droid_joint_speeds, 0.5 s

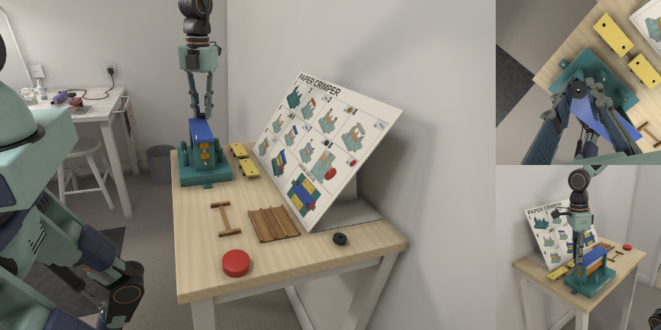R joints -47 30 -12 106 9 44 152, 408 289 155, 0 0 -100, 85 -52 0, 25. Torso joints 391. Base. Camera 329 -490 399, 25 84 -49, 96 -27 2

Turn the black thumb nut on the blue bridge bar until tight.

[-0.02, 0.00, -0.03, 0.00, 0.02, 0.00, 0.13, 0.74, 0.000, 0.000, 0.000, 0.000]
